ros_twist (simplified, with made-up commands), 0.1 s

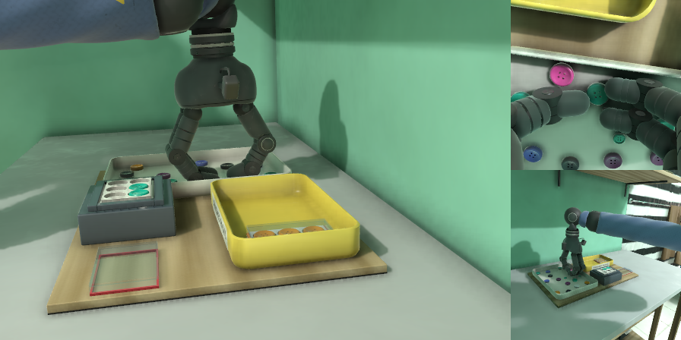R 837 -283 17, 3 -1 -100, -90 43 -3, 11, tips 0 -17 159, 15 17 161, -15 15 159. Base. Camera 410 -862 219, 62 74 -25, 76 -65 -4

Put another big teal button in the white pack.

twist: {linear: {x: -0.031, y: -0.008, z: 0.064}, angular: {x: 0.00, y: 0.00, z: 0.00}}
gripper: {position: 0.000}
thumb: {thumb_x: 0.000, thumb_y: 0.000, thumb_z: 0.000}
index: {index_x: 0.000, index_y: 0.000, index_z: 0.000}
middle: {middle_x: 0.000, middle_y: 0.000, middle_z: 0.000}
cmd_vel: {linear: {x: 0.000, y: 0.000}, angular: {z: 0.00}}
